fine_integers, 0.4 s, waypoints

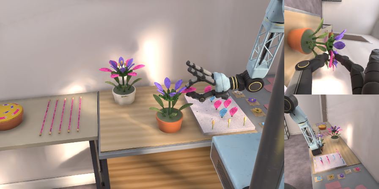R 678 167 209, 13 98 -17, -3 17 99, 17, tips 0 -21 176, 30 122 160, 0 19 178, -30 121 160. Camera -433 467 864, 86 -6 -51, -9 -100 -3
67840,16747,20906,921,23135,19521,1695,0,-2122,17599,3034,12159,15978,0,1902,17832,-3034,12110,16023

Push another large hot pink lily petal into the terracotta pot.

67357,12732,21242,921,23133,19519,1722,0,-2142,17595,3034,12511,15638,0,1885,17824,-3034,12444,15691
